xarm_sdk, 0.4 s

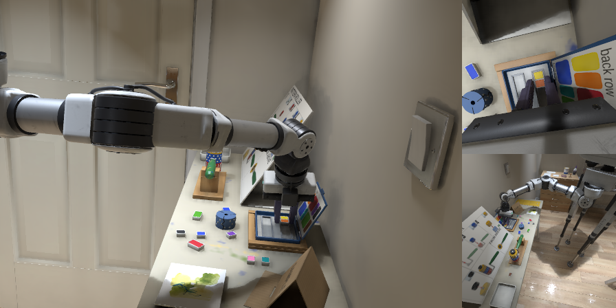R 800 -312 31, 26 21 -94, 74 -67 5, 22. Base. Camera 95 -898 464, 63 71 -31, 76 -64 9
arm.set_servo_cartesian([799.9, -311.9, 31.1, 177.0, -19.1, 48.9])
arm.set_gripper_position(172)
base.move(0.0, 0.0, 0.0)

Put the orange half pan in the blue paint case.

arm.set_servo_cartesian([798.4, -311.6, 48.9, 177.0, -19.2, 46.9])
arm.set_gripper_position(169)
base.move(-0.1, -0.1, 0.0)
